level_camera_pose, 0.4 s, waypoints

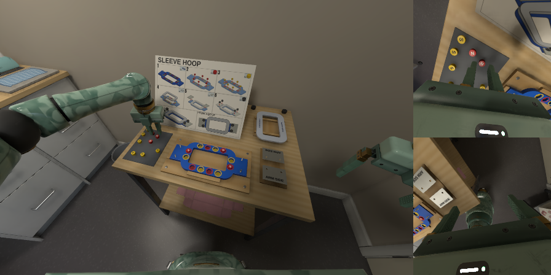R 387 315 129, 0 100 0, 81 0 -58, 110. L -221 430 415, 0 100 0, 100 0 1, 25. Base. Head -1 48. Camera 472, 0 75 66, 100 0 0
R597579282500600500581500442110 L445608354500600500600500501025 B500500500 E500500

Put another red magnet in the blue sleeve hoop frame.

L445613354500600500600500501025
